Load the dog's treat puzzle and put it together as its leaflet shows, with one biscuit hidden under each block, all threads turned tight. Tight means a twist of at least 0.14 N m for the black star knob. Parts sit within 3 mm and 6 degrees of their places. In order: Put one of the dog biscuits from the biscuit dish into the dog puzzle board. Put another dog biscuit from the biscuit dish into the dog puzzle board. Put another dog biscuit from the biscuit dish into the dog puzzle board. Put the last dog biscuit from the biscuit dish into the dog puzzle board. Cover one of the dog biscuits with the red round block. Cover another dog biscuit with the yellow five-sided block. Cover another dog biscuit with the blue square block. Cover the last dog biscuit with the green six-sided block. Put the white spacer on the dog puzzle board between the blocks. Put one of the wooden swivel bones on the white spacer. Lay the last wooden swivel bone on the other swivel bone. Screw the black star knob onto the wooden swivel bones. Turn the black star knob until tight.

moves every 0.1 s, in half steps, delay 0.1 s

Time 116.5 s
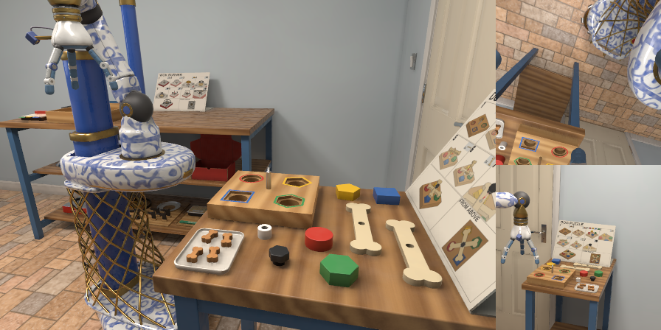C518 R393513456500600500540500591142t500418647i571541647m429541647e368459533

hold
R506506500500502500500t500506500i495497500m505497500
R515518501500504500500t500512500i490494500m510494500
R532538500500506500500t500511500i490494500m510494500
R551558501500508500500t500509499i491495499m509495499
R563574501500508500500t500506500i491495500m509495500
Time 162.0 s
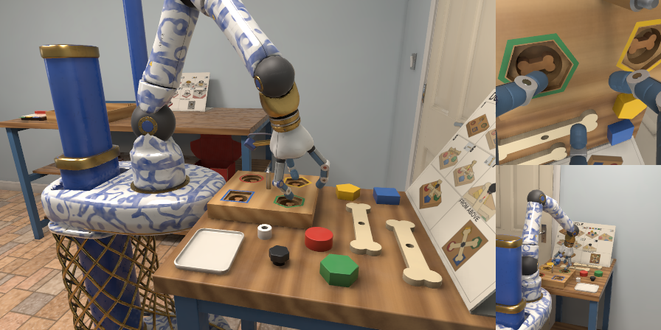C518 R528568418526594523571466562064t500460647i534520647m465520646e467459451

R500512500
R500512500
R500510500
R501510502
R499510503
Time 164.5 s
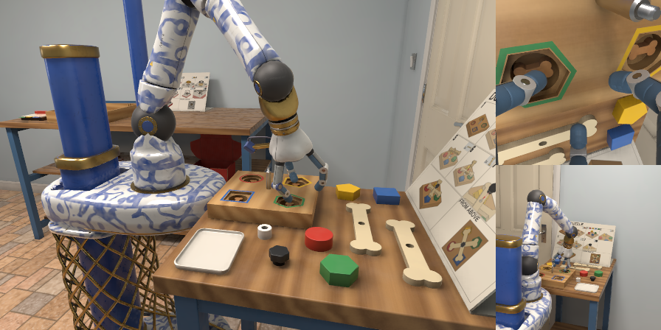C518 R528568420526594522571466562065t500459647i534520647m465520646e465458451

R500480500
R500492500
hold
hold
R501494489t500501500
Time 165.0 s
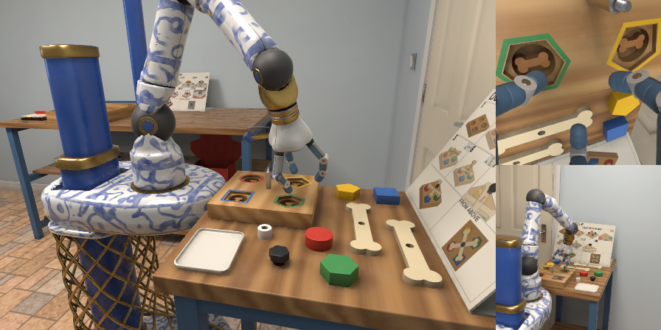C518 R528564420526594523571466562064t500460647i534520647m465520647e463458451

R502488472499506503500
R508488445497520511500
R511492421494534521500
R512496406491544526500
R512500400489548526500e580540494
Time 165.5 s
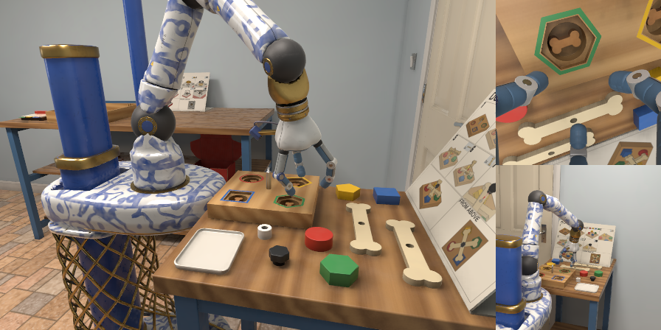C518 R529562403517597514587478545063t500461647i534520647m465520646e473462450

R513510403487550525500
R513520416486550523500
R508526445487542519500
R504526473489530512500
R501518491493516504500
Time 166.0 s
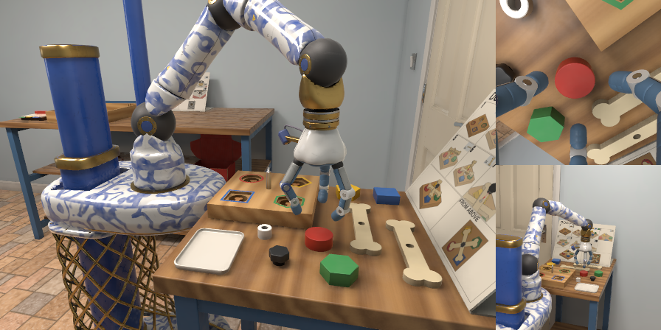C518 R531567385502600502599498510063t500461647i534520647m465520647e489472448

R499506498496504501500
R500500500
hold
R500502500
R499510498
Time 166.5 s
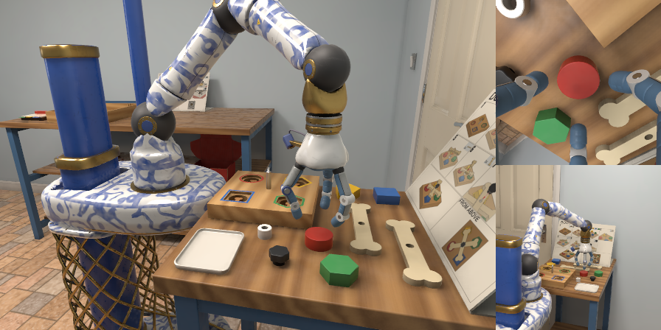C518 R531568384500600499600500506063t500461647i534520647m465520646e491474449

R500522500
R502538499
R501548497
R501540497
R500526500e513514500
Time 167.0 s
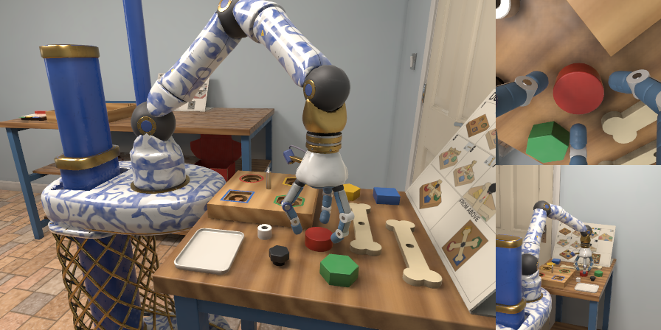C518 R532577384500600499600500506063t500461647i534520647m465520647e494476447

R501512502
hold
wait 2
Rt500505500i496497500m504498500
hold
Rt500505500i495497500m504497500
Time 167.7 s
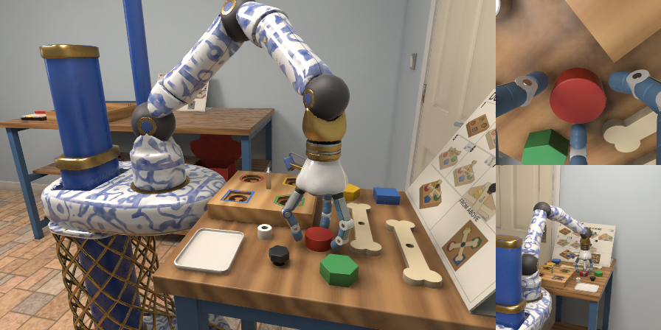C518 R532579384500600499600500506062t500461647i534520647m466520647e496478447

Rt500505500i495498500m504497500
Rt500505500i495498500m504497500
Rt500506500i495497500m504498500
Rt500502500i499499500m501500500
Rt500505498i494496498m506497498
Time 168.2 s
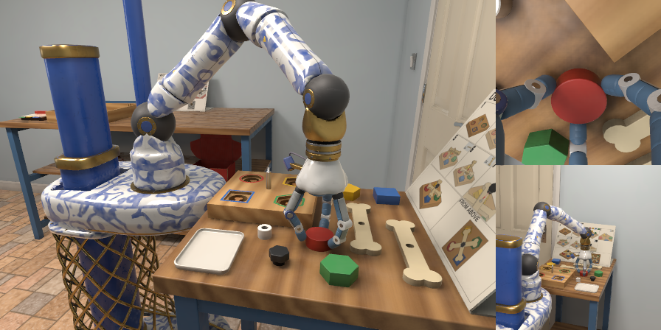C518 R532579384500600499600500506049t500469647i528516647m471517647e496478447

Rt500508497i490494496m510494497
Rt500509497i488493496m512493496
R500492500i489493496
R500478500
R499452503
R497422503500498500500
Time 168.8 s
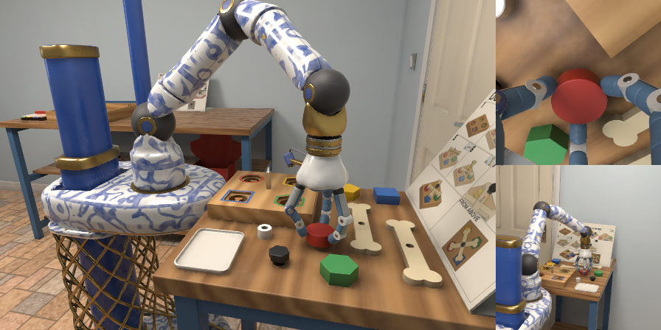C518 R532574384500600499600500506047t500469647i527516647m472516646e493476448

R492404515500496500500
R484406535500496500500e450456533
R473424559501494502500
R461454582501494502500
R452478595503494501500
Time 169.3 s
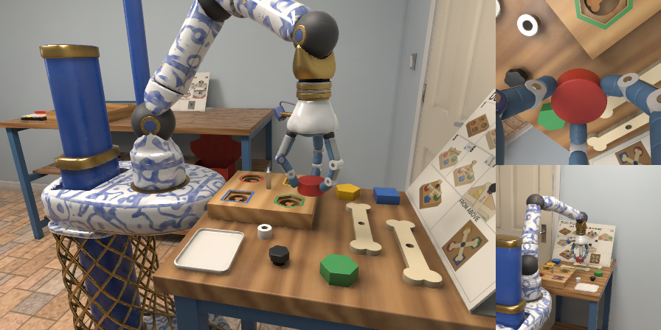C518 R527554394501600498599499510047t500469647i527516647m472516646e482466455

R451492604503492501500
R451500604501492502500
R451502604501494504500
R450502602503494503500
R450502602503492503500
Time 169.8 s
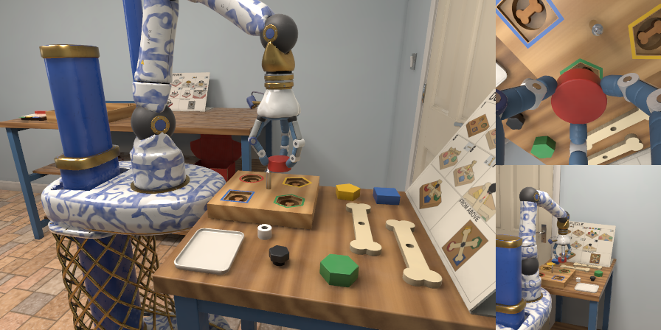C518 R513552423501600499599499517047t500469647i527516647m472516646e445453454

R452506601503492501500
R452512601501494502500e433510441
R457532589501494502500e467506469
R465558570503492501500i488494496m510493496
R477564547503494501500
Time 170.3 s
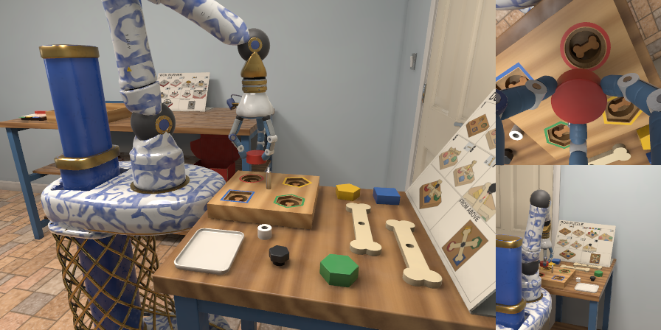C518 R502559447501600499597500523047t500469647i527516647m472516646e432454442

R488552523503496501500
R496532508502496499500
hold
R498502501
hold
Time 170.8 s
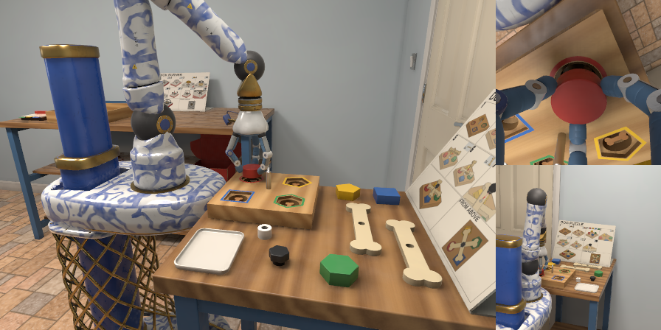C518 R500567450501600499597500526047t500469647i527516647m472516646e436454446

hold
R500502500
R498506501
R497508503
R499508503
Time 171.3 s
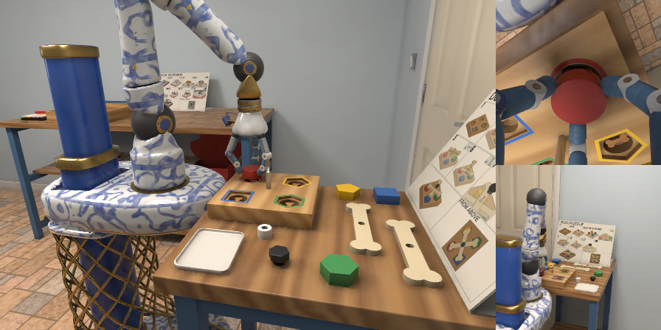C518 R500568451501600500597500526047t500469647i527516647m472516646e436454446

R500510500
R500510500i489493496m511495496
R498510501
R500510500
R500506500
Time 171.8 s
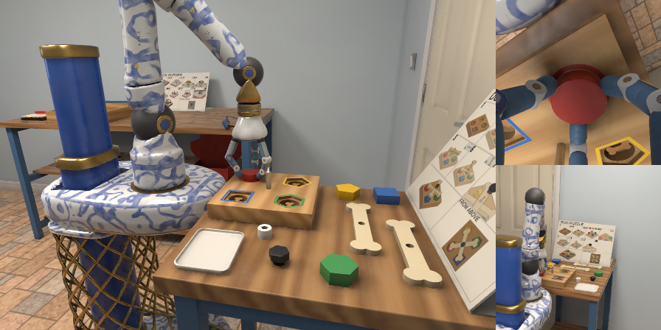C518 R500571451501600500597500526047t500469647i527516647m472516646e438453448

R500502500
R500500500
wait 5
Rt500506498i492496497m507496498
Rt500502499i498499499m502499499
Rt500499500i501500500m499500500
Rt500499500i501501500m499501500
Rt500498500i502501500m499501500
Rt500497500i502501500m498501500
R499500498t500493500i505503500m494503500
Rt500492500i507504500m493504500
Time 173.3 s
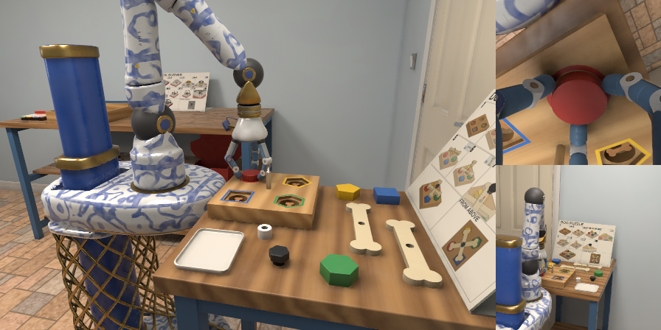C518 R500571451501600500597500526052t500467647i529517647m470518646e439453449

Rm495503500
Rm498501500
R501496502
R504482501
R514464498
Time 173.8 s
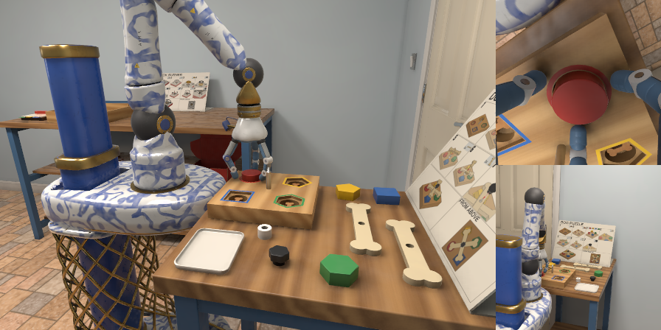C518 R500571451501600500597500526067t500459647i536521647m464521646e439453449

R546452492500506500500
R577452486500510500500
R603470480500514500500
R616486476500518500500
R621496476500518500500
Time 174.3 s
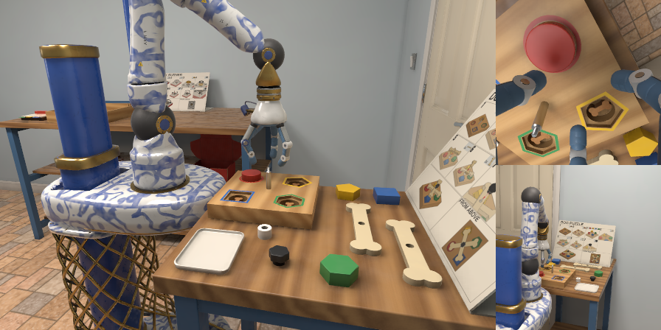C518 R518560447500600500598500517067t500459647i536521647m464521646e453455463

R620500475499518498500
R619500473499518498500
R620504475499518498500
R614518476499518496500
R598530479499518496500
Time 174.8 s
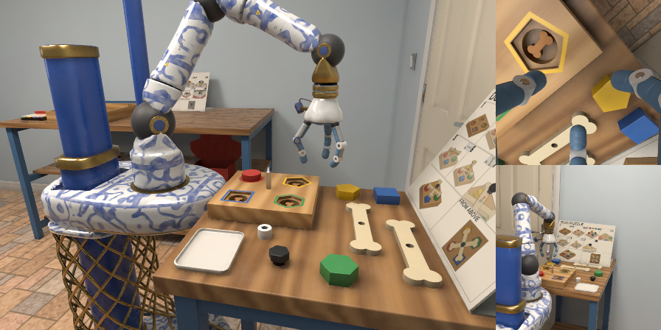C518 R547560442499600500600501503067t500459647i536521647m464521646e479466473

R563536486501514497500e561548502
R529534493501510497500
R508520498
hold
hold
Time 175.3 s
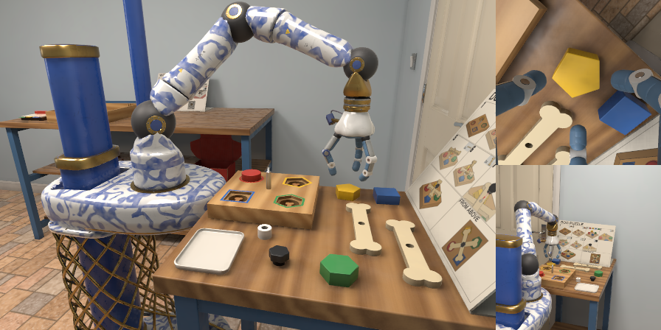C518 R562568439499600500600501492067t500459647i536521647m464521646e493477473

R500502500
R501510502
R499520503500502500500
R497536505
R497548503499504498500
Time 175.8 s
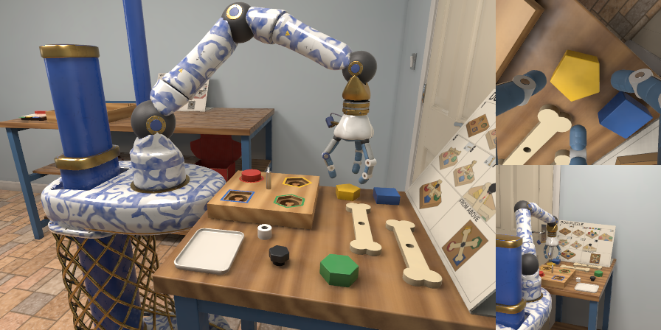C518 R562570439500600500600500491067t500459647i536521647m464521646e494478474

R498542501
R500528500500502500500
hold
R500504500
hold
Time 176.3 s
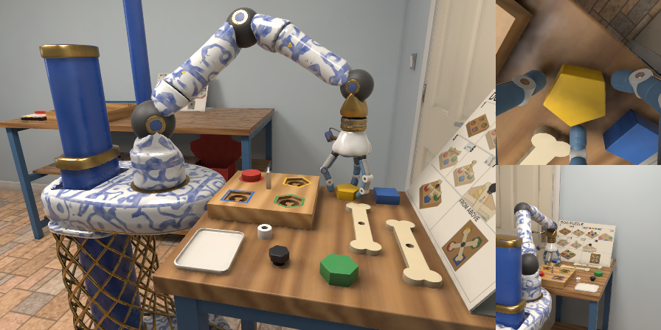C518 R561579440500600500599500489067t500459647i536521647m464521646e497481474

hold
R500498500t500503500i498499500m502499501
Rt500505500i496497500m504498501
Rt500505500
Rt500505500i496497500m505497500
Rt500505500i495498500m505497500
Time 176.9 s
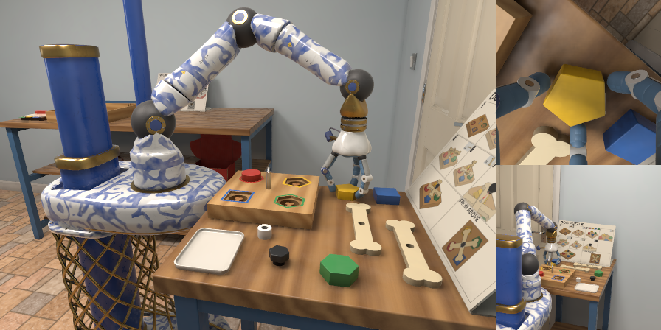C518 R561579440500600500599500489059t500463647i533519647m467519647e496480474

Rt500505500i495498500m505497500
Rt500502500i495498500m505497500
Rt500502499i498498499m503498499
Rt500506498i494496498m507496497
Rt500510497i490493496m511493496
R500498500i489493496m511493496
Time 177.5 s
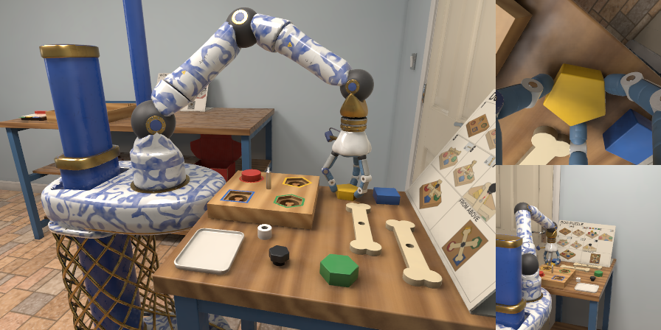C518 R561579440500600500599500489052t500466647i529517647m471517647e496480474

R500484500t500510497
R496468501i491494497
R480446502500502500500
R457434503500504500500i491493497
R426452505500508500500e432448511
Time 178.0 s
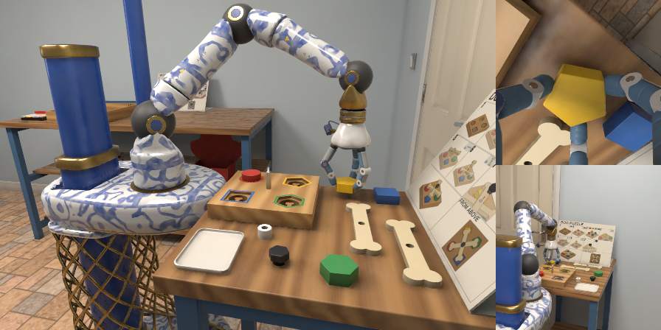C518 R560573440500600500599500488050t500467646i529517646m472517646e493477474

R402480508500512500500e421448510
R394496510501514502500
R398500509501516502500
R425500507501512502500m509492496
R451500505499508503500
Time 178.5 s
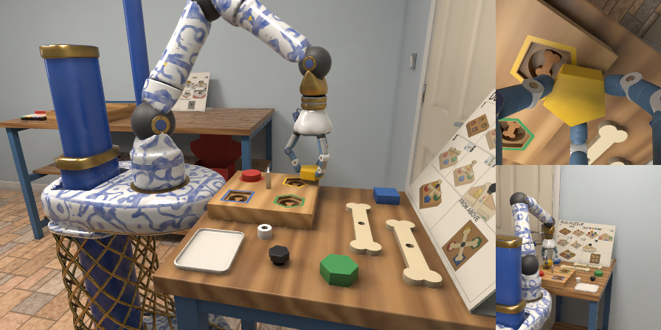C518 R534566442502600500597498476050t500467646i529517646m472517646e469461473

R478500503
R492500501501502502500
hold
hold
hold
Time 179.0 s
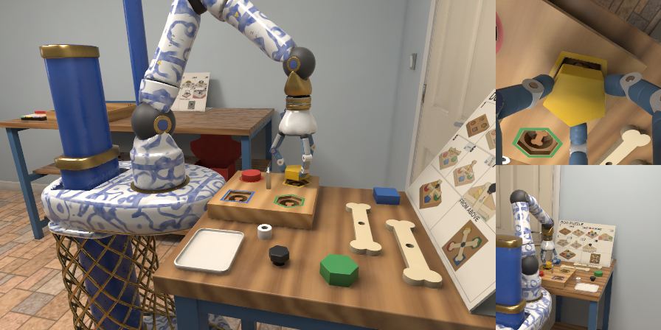C518 R529566442501600500596499474050t500467646i529517646m472516646e466460472

R502504499499500503500
R502508499
R503510501501502502500
R500510500i492492497m508492497
R500510500
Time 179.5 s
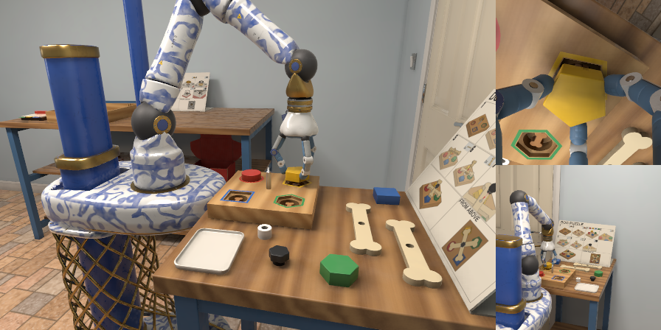C518 R530568442499600500596501473050t500467646i529517646m472516646e469461473

R500508500
R500508500
R500510500
R500510500
R500508500
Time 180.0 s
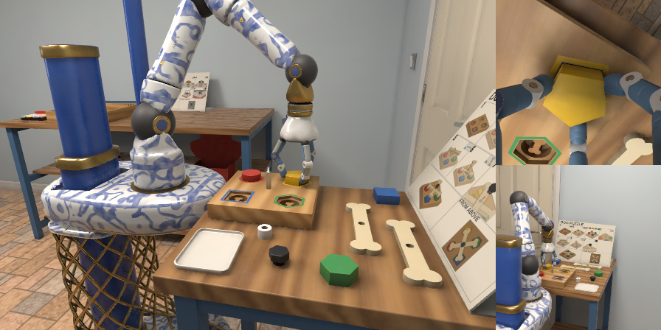C518 R530570442499600500596501473050t500466646i529516646m472516646e470462474

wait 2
R500502500t500508498i494494498m506494498
Rt500503499i498498499m502498499
Rt500499500i501500500m499500500
Rt500499500i501501500m499501500
Rt500498500i502501500m498501500
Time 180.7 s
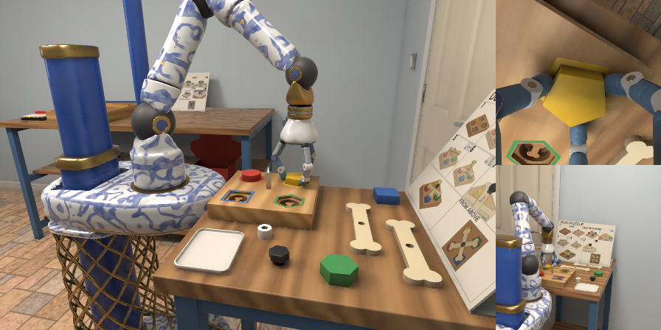C518 R530572442499600500596501473053t500465647i530517646m471517646e471462474

Rt500498500i502501500m498501500
Rt500494500i505503500m495503500
Rt500493500i506503500m494503500
Ri505503500
Rm496502500
R500496500
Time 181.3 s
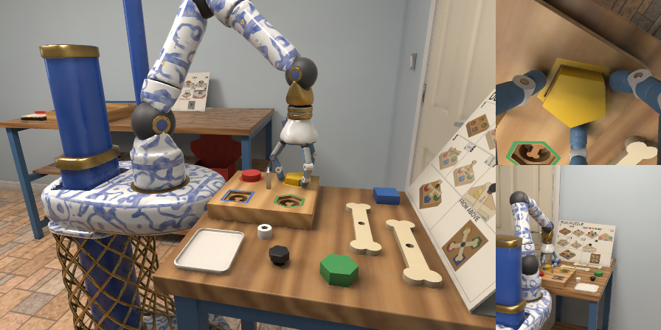C518 R530572442499600500596501473066t500458647i536520646m465520646e471462474

R502484499
R510468497
R534456494500496500500e506504505
R563450486500490500500e530516507
R587464483500486500500e558530505
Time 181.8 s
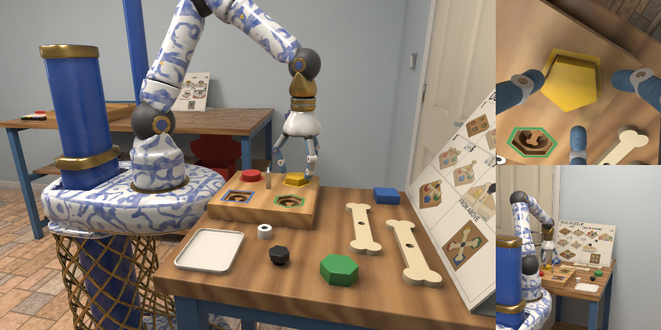C518 R533565442500600500597500474069t500457647i537521646m463521646e470462474

R598482479500484500500e577544499
R606494477499482498500e584552492
R608500476499480498500
R608502476499480498500
R607506479501482497500
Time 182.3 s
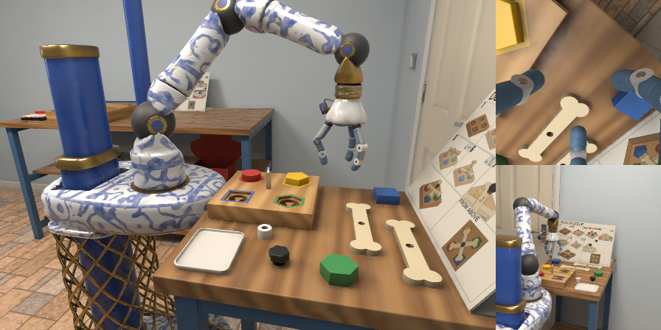C518 R562560436499600499600501491070t500457647i537521646m463521646e494478471

R600516479501482497500
R588528480501482496500
R559534488501486496500
R528532495501490497500
R510520499
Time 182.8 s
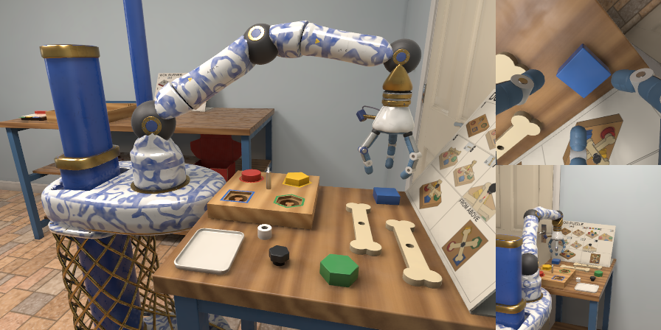C518 R582565432499600500600501505070t500457647i537521646m463521646e507492462

R502508499499498498500
hold
hold
R500510500
R500522500
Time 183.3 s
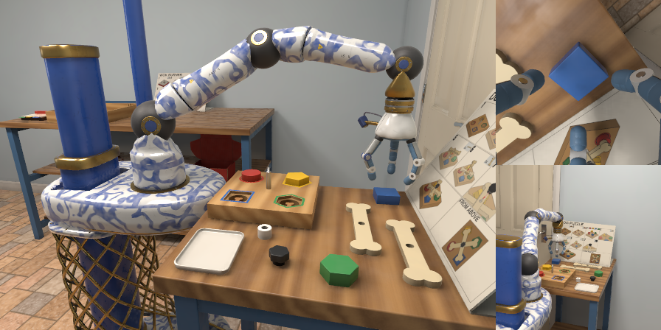C518 R583568432500600500600500508070t500457647i537521646m463521646e509494462

R500538500e507514508
R500548500e509518510
R500542500
R500528500
R500514500
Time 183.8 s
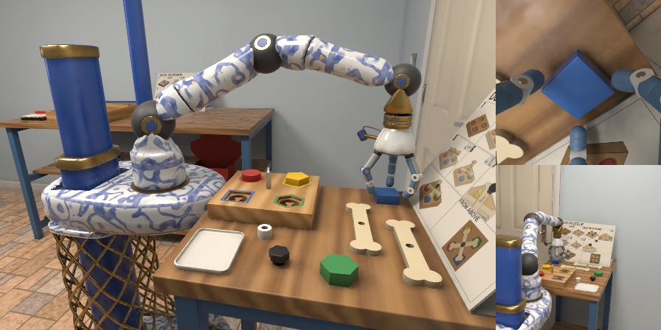C518 R583578432500600500600500508070t500457647i537521646m463521646e511497463

R500504500
hold
hold
Rt500505500i496498500m504498500
hold
Rt500505500
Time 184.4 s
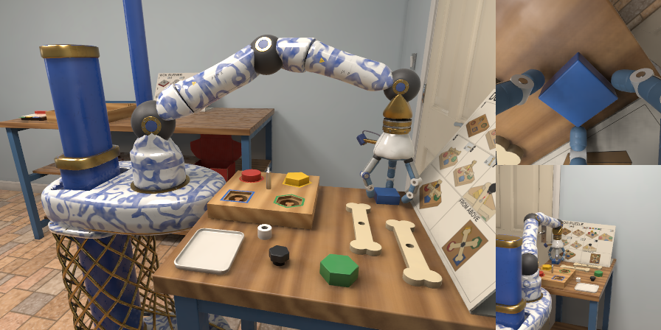C518 R583580432500600500600500508066t500459647i535520646m464521646e511498463

Rt500505500i496498500m504498500
Rt500505500m504498500
Rt500499500i500500501m499500500
Rt500503499i496498499m504497499
Rt500507498i492495498m508495498
Rt500510498i488493497m512493497
Rt500509498
R500490500i490494497
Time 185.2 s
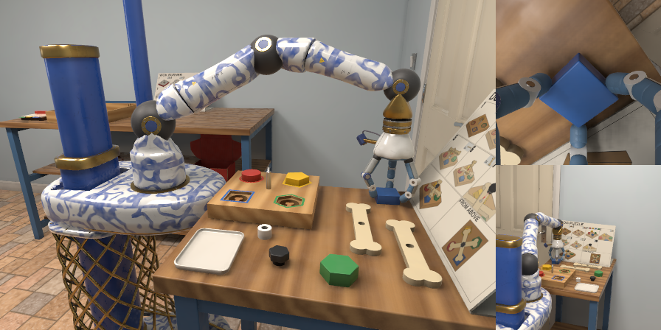C518 R583580432500600500600500508057t500464646i532518646m467519646e511498463

R500476500
R498448501
R496418499i490495497
R480400498
R456400495500502500500
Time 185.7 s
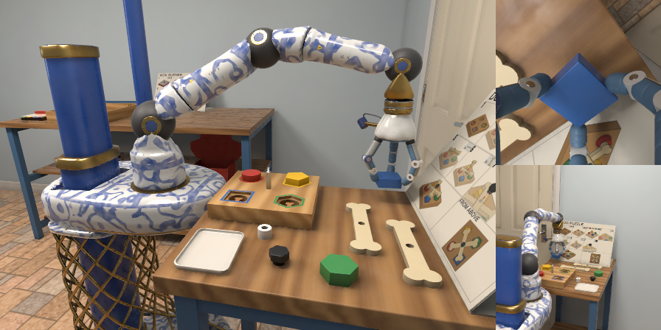C518 R582563432500600500600500508057t500464646i531518646m467519646e506491463

R428424491e442428521
R402456487501504502500e429424527
R386480486
R380494486501502502500
R380500486501502502500
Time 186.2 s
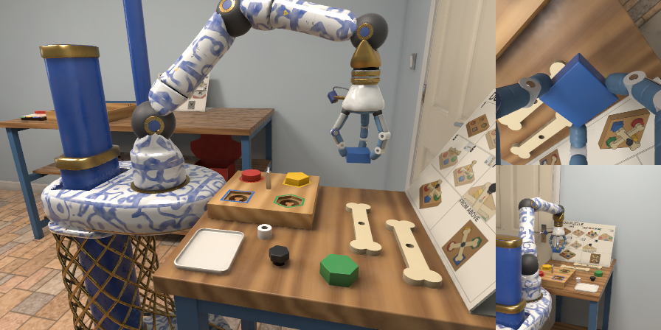C518 R560552429501600500600499506057t500464646i531518646m467519646e491474467

R380500486
R378500486499502503500
R378502486499504503500e401456479
R380502486e397462466
R380502486501502504500
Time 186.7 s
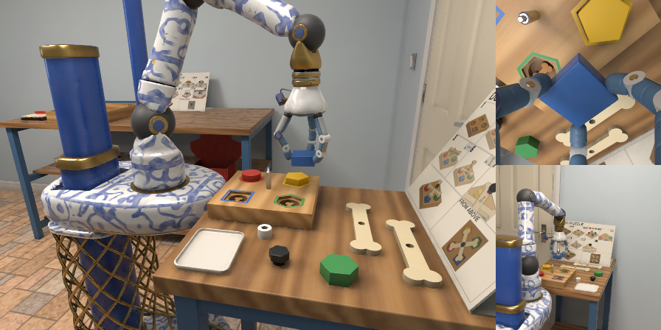C518 R528552425502600499600498503057t500464646i531518646m467519646e464458464

R382506485501502504500
R383514487
R396532489499502503500
R417558491499504503500
R446566496
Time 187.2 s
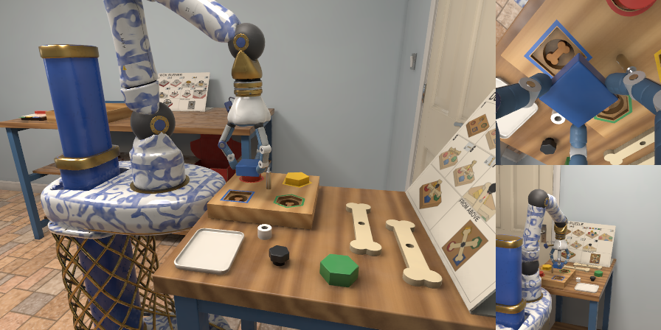C518 R498557421502600500600498501057t500464646i531518646m467519646e431454444

R474552498501502502500
R489532499
R498514501
hold
hold
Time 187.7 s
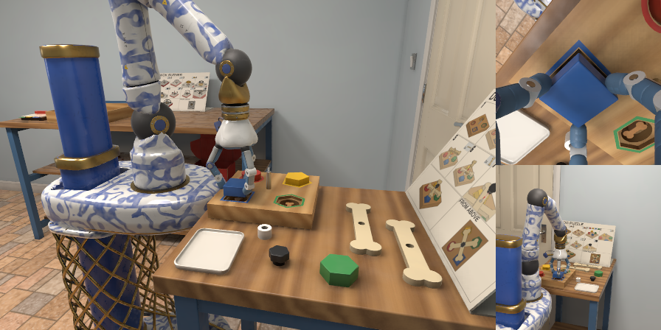C518 R493567420500600500600500500057t500464646i531518646m467519646e433454445

hold
R500504500
R499508498498500501500
R499510498
R500510500
R500510500
